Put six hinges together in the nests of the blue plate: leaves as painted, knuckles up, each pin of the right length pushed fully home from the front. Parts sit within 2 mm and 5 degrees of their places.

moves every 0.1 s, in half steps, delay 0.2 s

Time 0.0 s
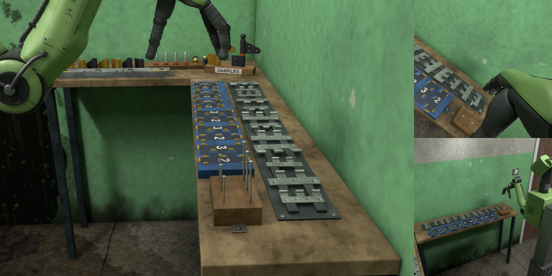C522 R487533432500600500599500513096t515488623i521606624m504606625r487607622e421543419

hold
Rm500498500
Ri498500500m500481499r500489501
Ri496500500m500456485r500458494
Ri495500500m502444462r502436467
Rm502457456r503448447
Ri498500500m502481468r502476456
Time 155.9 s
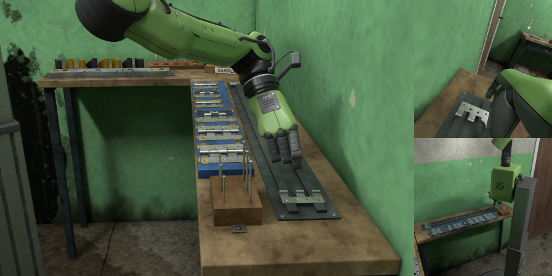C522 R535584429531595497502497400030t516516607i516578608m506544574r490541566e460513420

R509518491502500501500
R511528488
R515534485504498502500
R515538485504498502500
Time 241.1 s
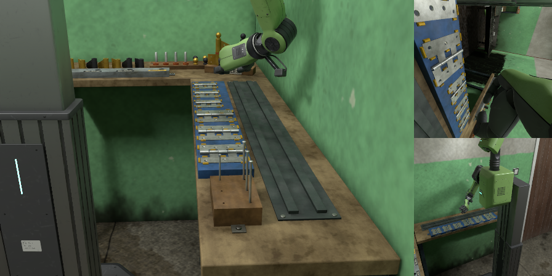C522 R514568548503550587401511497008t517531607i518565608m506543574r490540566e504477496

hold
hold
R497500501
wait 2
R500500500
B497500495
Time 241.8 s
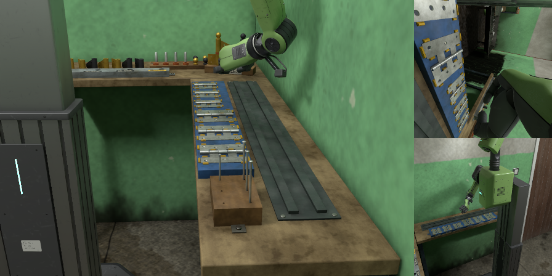C522 R514568548503549587401511497008t517531607i518565608m506543574r490540566e504477496

B490500484
B480501470
R500498491 B471501457
B463502447
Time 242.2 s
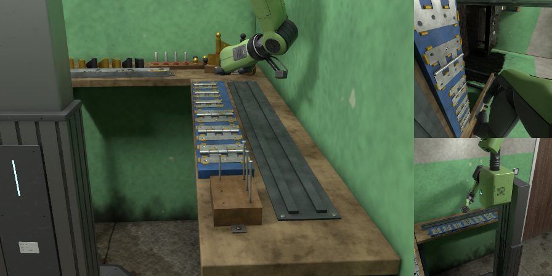C522 R515569539507550586401511502008t517531607i518565608m506543574r490540566e503477487

B457502438
R497500496 B453503431
R498500499 B451503427
B450503427
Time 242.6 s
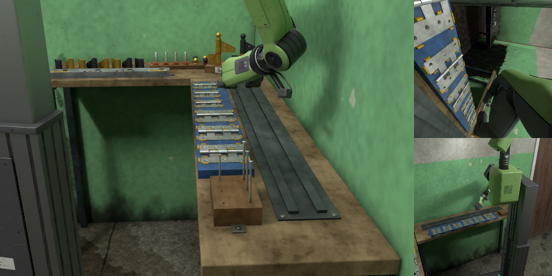C522 R516569496523550584403510520008t517531607i518565608m506543574r490540566e494477448

B451503429
B454503433
B460503441
B466502451
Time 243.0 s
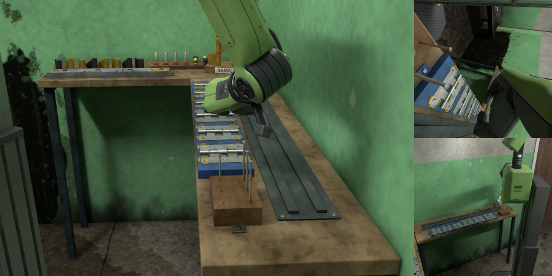C522 R507569447541549577409511541008t517531607i518565608m506543574r490540566e475477405

R501500507 B474501463
R503500508 B483501476
R503500508 B492501489
hold
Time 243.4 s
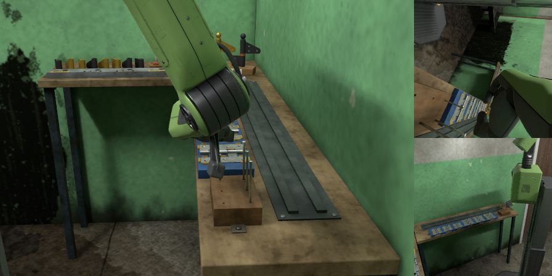C522 R497568421550549572415511552008t517531607i518565608m506543574r490540566e461477384

R503500506
hold
hold
hold
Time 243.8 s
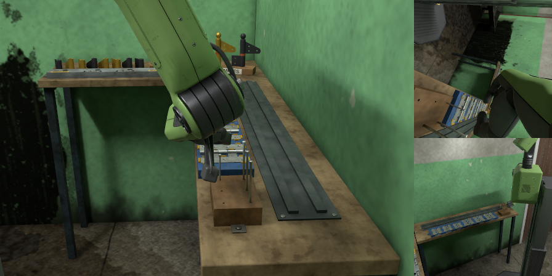C522 R498568422550550571415511552008t517531607i518565608m506543574r490540566e461477383

R501506498505506496500 B500500500
R504514500511512492500
R503526504517520489500
R498536508524526485500
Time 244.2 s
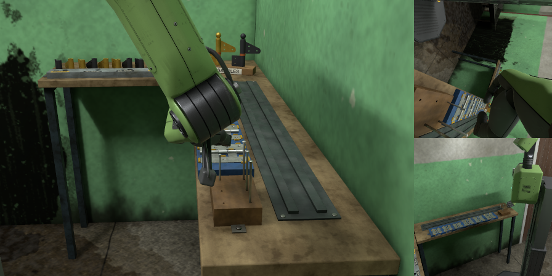C522 R498570421554545571418511556008t517531607i518565608m506543574r490540566e458481383

R490544519527528487500
R487546529525526491500
R493538530517520493500
R503526529509514496500
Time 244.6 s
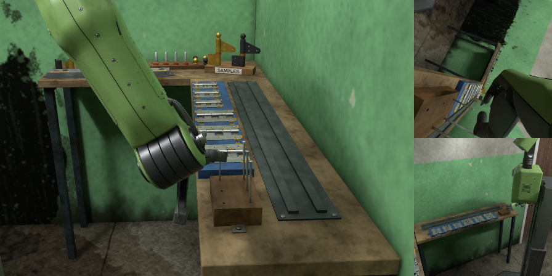C522 R497578425571527565431506572008t517531607i518565608m506543574r490540566e447499389

R510516523505508498500
R515510519503506499500
R518506516500504500500
R518502514
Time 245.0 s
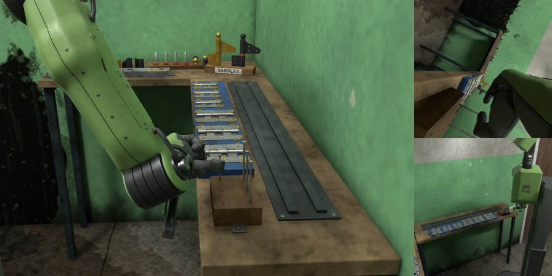C522 R499582430576521561437503578008t517531607i518565608m506543574r490540566e445506394

R515498510
R510500507500500500500t500504500i500497500
hold
Rt500504500i500496500
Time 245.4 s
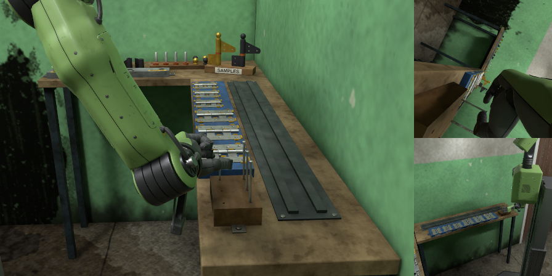C522 R503582433577522560438504578008t517531607i518564608m506543574r490540566e446506395

R498500499500500500500i500496500
hold
Rt500501500i500496500
Rt500502500i500496500
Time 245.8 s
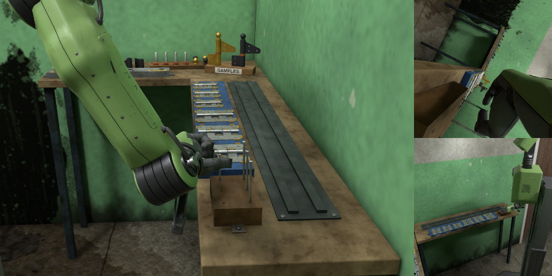C522 R503582432577522560438504579001t517535607i518559608m506543574r490540566e446506395

hold
Rt500502500i500496500
Rt500502500i500496500
Rt500502500
Rt500504500i500498500
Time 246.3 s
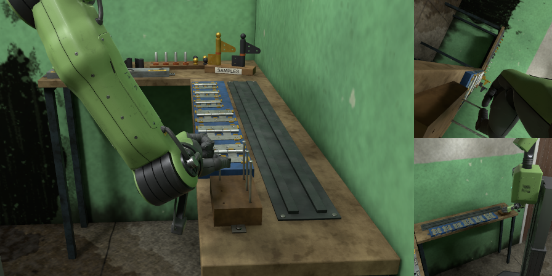C522 R503582432577522560438504579000t517537607i519555608m506543574r490540566e446506395

Rt500504499
Rt500501499i500499499
Rt501503497i501496497m500500499r500500498
Rm500500498
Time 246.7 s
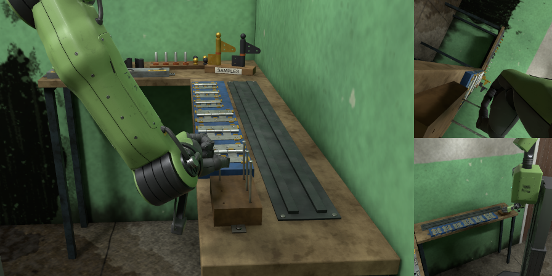C522 R502582432577522560438504579000t517540607i519554609m506543574r490540566e446506395

Rt501503498i501496498m500500497r500500497
R502498501t501504498i501495498m500500497
R500492500500498500500t501505498i501494498m500500497r500500497
R500486500500494500500i501494497m500500497r500500497
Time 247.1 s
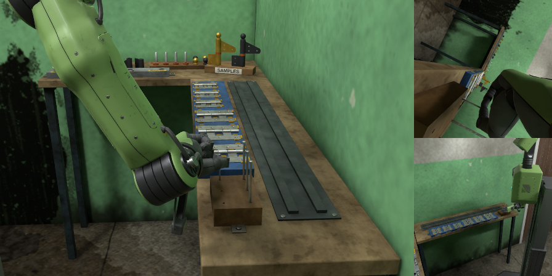C522 R503582432577522560438504579000t518540606i519552608m506543571r490540564e446506395

R500478500500490500500t501507496m500500497
R500470500500486500500i501494496m500500497r500500497
R500464500500484500500m500500497
R501462503499482497500t500506497i500495497m500500497r500501497
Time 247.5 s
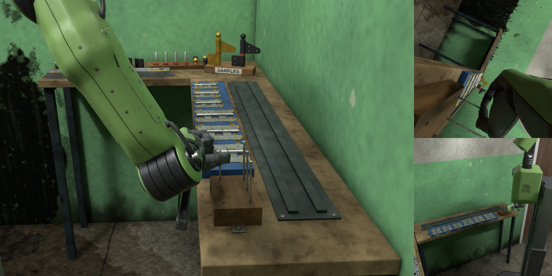C522 R503578433574522564434504575000t518539606i520552608m506543568r490540560e448502392

R501466516494480490500
R501474537487480477500m500501498
R497494566476480460500i501495497r500501499
R491512590464484447500
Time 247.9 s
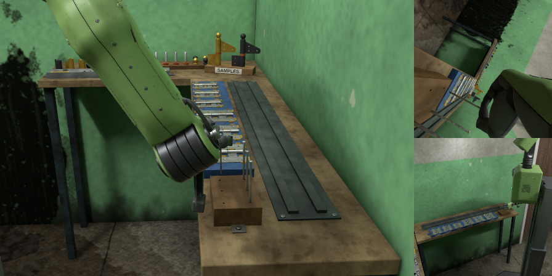C522 R503571435565521573425510565000t517539606i519552608m506543564r490541557e453493388

R486522592460490443500m500501499r500501499
R484526582459496445500t501508496i501493496r500501499
R483524572458500446500t501509495i502492495
R484520566457504448500t501510494i502491494
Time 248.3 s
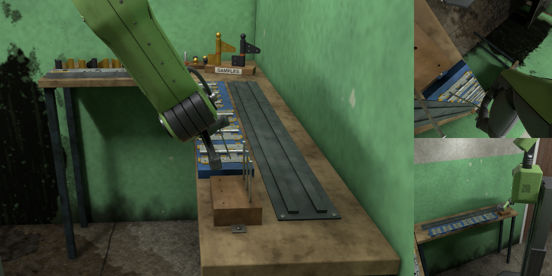C522 R501573454565515575431554549000t517539606i519552608m506545563r490542556e453489385

R483518563455506452500t501511493i502490493
R481516562454506458500t502512492i503489492
R477512560454504467500
R477512560455502474500
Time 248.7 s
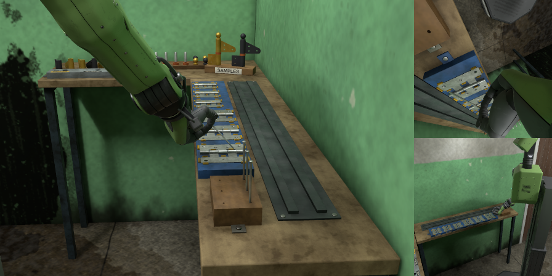C522 R497578468572512568460587527000t518540606i520552608m506545563r490543556e442500388

R477514560457498482500t501512493
R478516563458494489500
R479516561459492497500
R479516557463490501500
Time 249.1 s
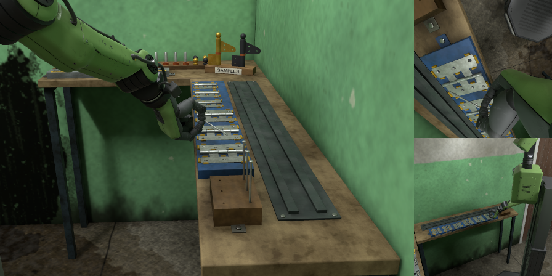C522 R493581482575520563476597497000t517540606i519552608m506545563r490543556e429516401

R483514545470490505500
R488510532479492505500
R493506517489496503500t501510494i502491494r500501500
Rt501506496i501494496
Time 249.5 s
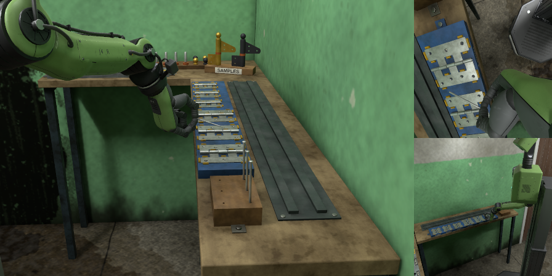C522 R489584493570537561476593471000t517540606i519552608m506545563r490543556e425525415

Rt501505497i501495497
hold
hold
hold
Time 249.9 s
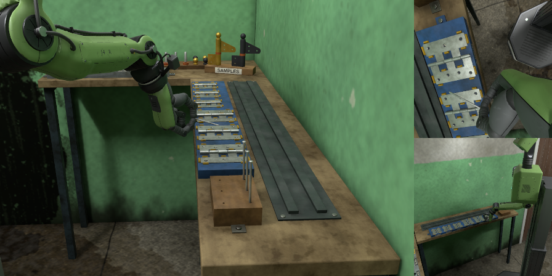C522 R489585495569539561476592468000t518539606i519552608m506545563r490543556e424526416

B502500503
B507500512
B515500524
R502502505 B524501537
R503502508 B531501548
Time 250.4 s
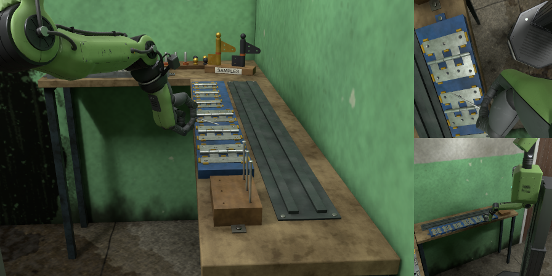C522 R488585498568539563477592468000t518539606i519552608m506545563r490543556e427526420

B537502557
R500500504500498500500 B541502564
B545503570
R497500501 B547503574
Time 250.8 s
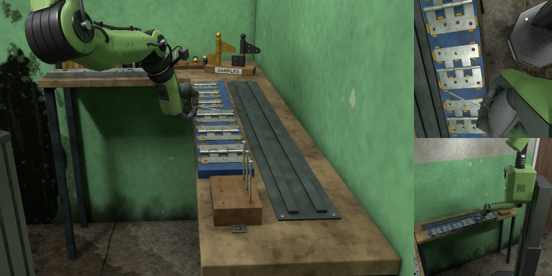C522 R488585529557539572482592465000t518539606i519552608m506545563r490543556e441526444

B548503575
B547503574
B545503571
B541503565
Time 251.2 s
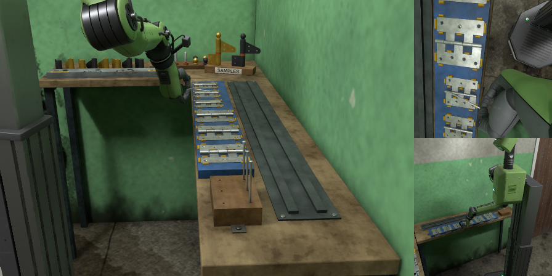C522 R479585572539539584491592462000t518539606i519552608m506545563r490543556e452526478

R497498496500500500500 B537502557
B531502547
B524501537
B516501525
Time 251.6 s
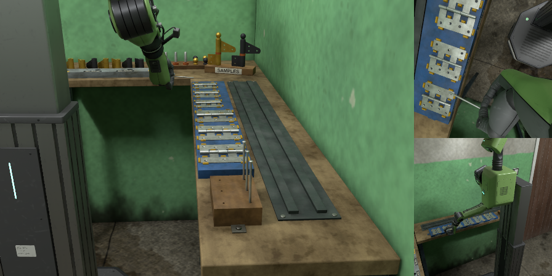C522 R463585606522539589498592460000t518539606i519552608m506545563r490543556e455526507

R503498495 B508501512
hold
hold
hold
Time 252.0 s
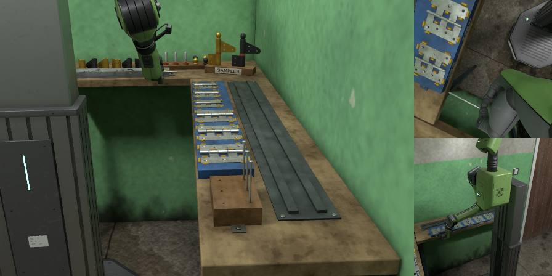C522 R457585617517539590501592460000t518539606i519552608m506545563r490543556e455526514

hold
hold
hold
hold
